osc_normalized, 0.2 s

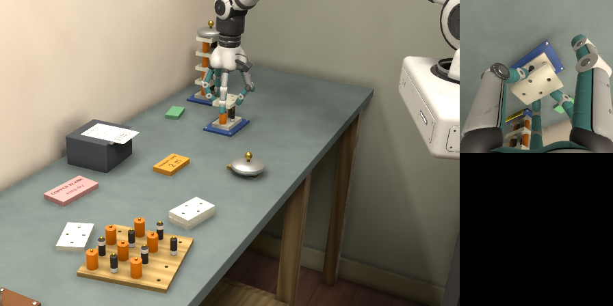R 538 -480 83, 0 0 -100, 93 -36 -1, 53, tips 0 -35 146, 89 -29 145, 20 28 146, -20 28 146, -100 -33 140. Camera 437 1116 673, 5 -90 -43, -100 -8 5

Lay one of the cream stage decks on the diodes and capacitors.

[0.000, 0.006, 0.003, 0.000, 0.000, 0.000, 0.52, 0.000, -0.007, 0.000, 0.000, 0.000, 0.000, 0.011, 0.002, 0.000, -0.007, -0.001, 0.001, 0.000, 0.000, 0.000]
